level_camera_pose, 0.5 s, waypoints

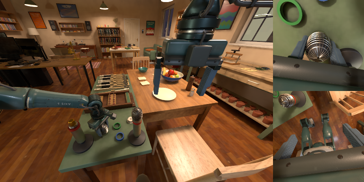R 115 130 213, 0 100 0, 100 0 -6, 110. L -195 478 334, 0 100 1, -41 1 -91, 50. Base. Camera 505, 0 53 85, 100 0 0
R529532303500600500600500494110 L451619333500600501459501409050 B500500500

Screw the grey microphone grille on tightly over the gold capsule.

L451602333500600500476500403040
